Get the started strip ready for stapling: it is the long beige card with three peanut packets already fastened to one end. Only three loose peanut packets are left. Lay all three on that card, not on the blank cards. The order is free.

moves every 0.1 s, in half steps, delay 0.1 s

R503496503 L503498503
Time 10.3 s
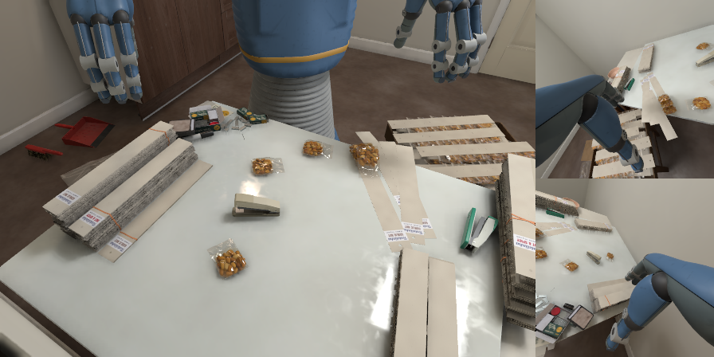C545 R427583425500600500525500403154t526483696i537667699m507668700r478668694e458441519 L594586444500600500475500597153t527517696i537333698m507332700r478331694e592442555

Ri499500500m500497500
Ri496500500m500469498r500484502
Ri493500499m501431477r500434490 L500498503
R500496503i492500499m503416440r502407454
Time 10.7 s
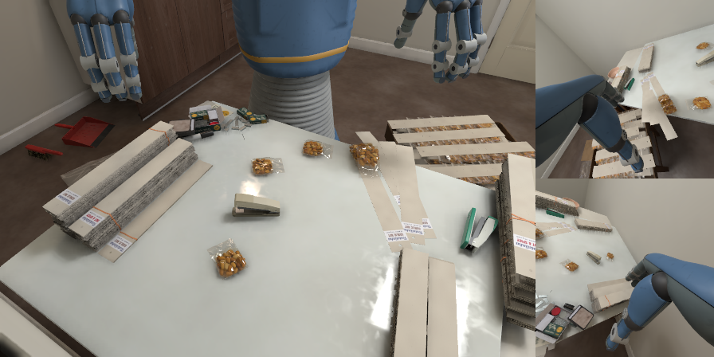C545 R427582425500600500525500403148t526483696i534667698m507646698r478656695e459441519 L594586444500600500475500597153t527517696i537333698m507332700r478331694e592442555

Ri494501499m503441434r504423417
Rm503476455r504467428
Ri499500500m501494483
Rm500498490
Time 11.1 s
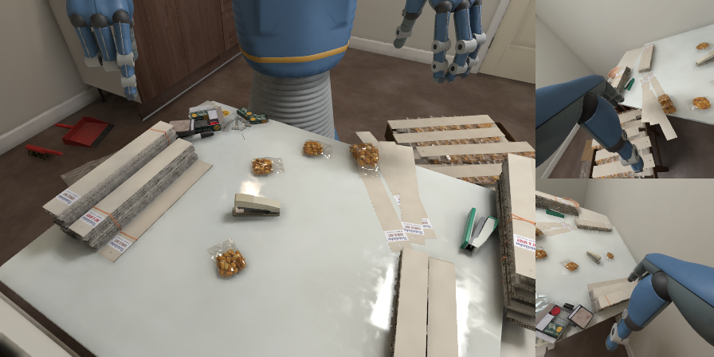C545 R427582425500600500525500403111t526482696i527668697m511571628r482565611e459441519 L594586444500600500475500597153t527517696i537333698m507332700r478331694e592442555

Rt500501500i500499500m500500492r500500498
R503496500t500509502i499491503m500500495
R506496498498498501500t500514502i500486502
R514496486498492504500t500514501i500482501
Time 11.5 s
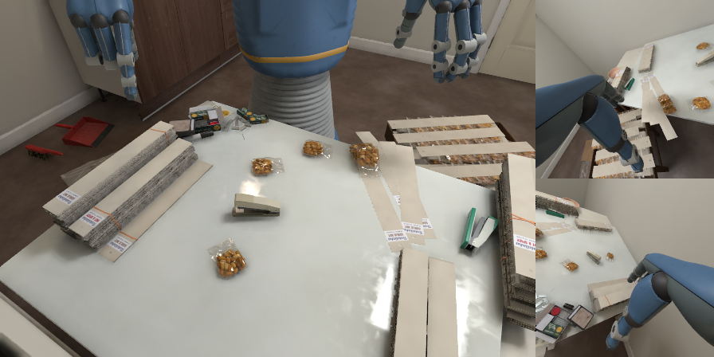C545 R427582425500600500525500403103t526487697i526662699m511570620r482565607e458441519 L594586444500600500475500597153t527517696i537333698m507332700r478331694e592442555

R527496470496484508500t500508500i500488500
R544496446496472514500i500489500e524528460
R560496425494462518500i500487500e529536450
R572496411491454520500t500504498i500488500e530540445
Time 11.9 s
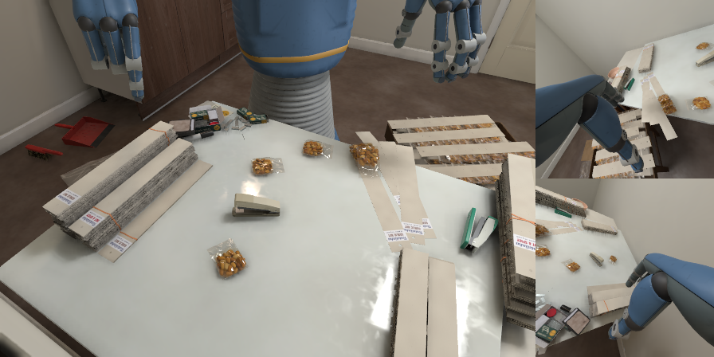C545 R431583418495600498536500407081t527499699i527642700m511570620r482565607e460443517 L594586444500600500475500597153t527517696i537333698m507332700r478331694e592442555

R578496403486450521500t500510500i500490500e524542444
R580496401482450520500t500512500i500495500e513544446
R580498401481448518500t500512500e503546446 L501496504
R577504401479448515500t500511500e492552442
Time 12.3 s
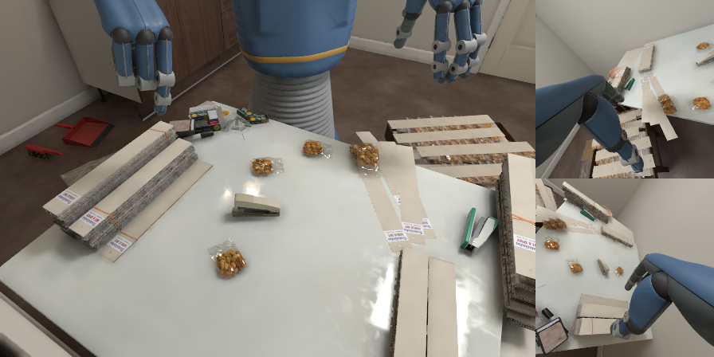C545 R444583400484598489562502422065t527509698i527630700m511570620r482565607e466449508 L594586444500600500475500597153t527517696i537333698m507332700r478331694e591442555

R575514402477448513500t500502500i500495500m500500499r500500499e483558439
R574528401475448513500t500512500i501485499m500500496r500500496e473568432
R572544402473448511500t500501500i500499500m500501500r500499500e466578427
R572558402472448510500t500502500i499506500m500500501r500500501e460592419
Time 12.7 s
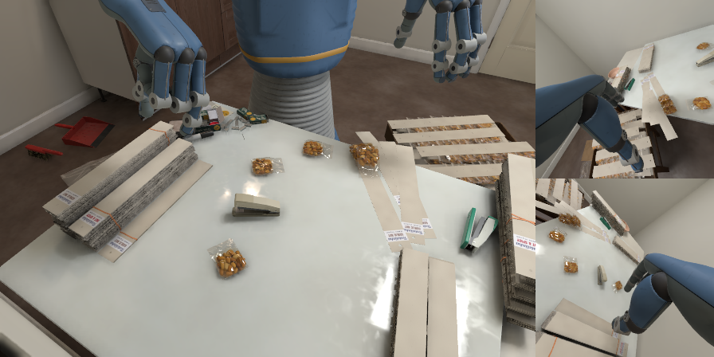C545 R457586381480594473584502446049t527520698i527621699m511570617r482565604e466458499 L594586444500600500475500597153t527517696i537333698m507332700r478331694e591442556

R570572402472448507500e458610413
R568580400473448504500e456626412
R566586400471448503500i500501500e459646412
R564586404470450501500e462660415
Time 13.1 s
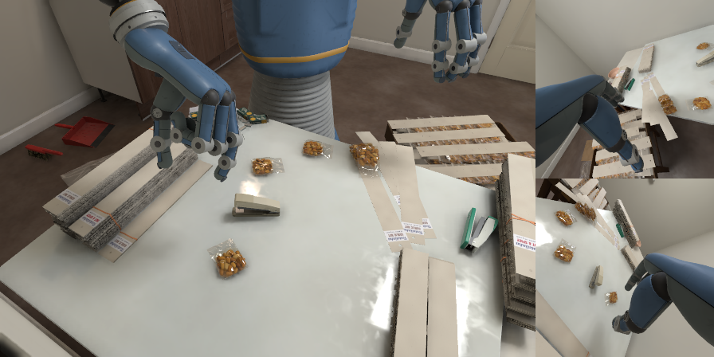C545 R470599362487588455597502475055t527519698i526630700m511570619r482565606e462474486 L594586444500600500475500597153t527517696i537333698m507332700r478331694e591442556

R560584409470452498500e459674425
R551578420472458497500e457678434
R540568432476464496500
R526554453481474495500
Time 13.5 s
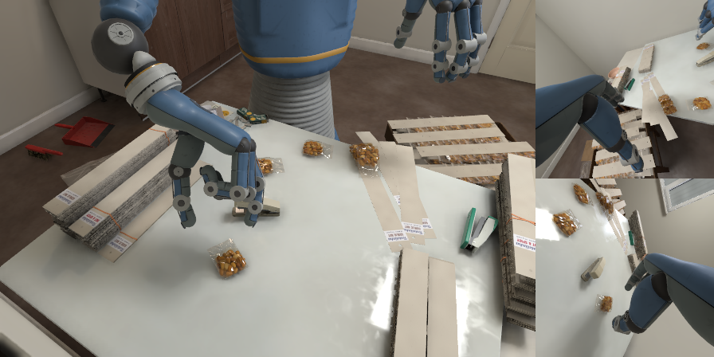C545 R481614344501581441600502504055t527519698i526630700m511570619r482565606e456500473 L594586444500600500475500597153t527517696i537333698m507332700r478331694e591442556

R514540473
R507524489492494496500
R502510499
R503502503
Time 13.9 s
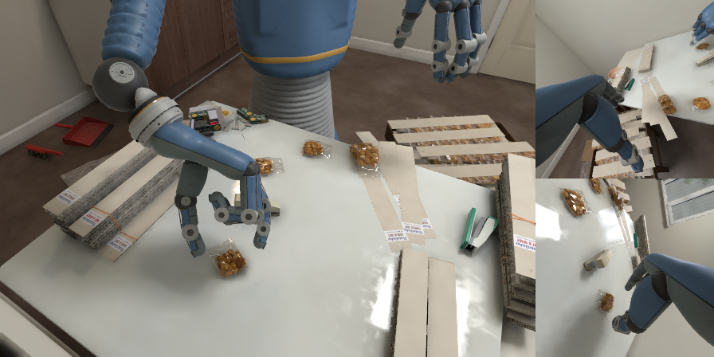C545 R484622339508577437599500513055t527519698i526630700m511570619r482565606e453519469 L594585444500600500475500597153t527517696i537333698m507332700r478331694e591442556

R501498504
hold
hold
hold
